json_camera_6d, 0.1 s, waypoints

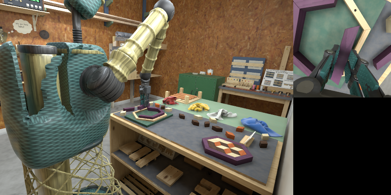R -17 49 1308, -3 97 26, -80 -18 57, 23. Base. Camera 508, 4 -96 -27
{"arm": {"position": [-0.017, 0.049, 1.308], "rotation": [-0.600, 0.189, -0.777, -0.800, -0.177, 0.574], "gripper": 0.023}, "base": [0.000, 0.000, 0.000]}

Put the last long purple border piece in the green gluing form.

{"arm": {"position": [-0.026, 0.056, 1.306], "rotation": [-0.569, 0.195, -0.799, -0.822, -0.178, 0.541], "gripper": 0.015}, "base": [0.000, 0.000, 0.000]}
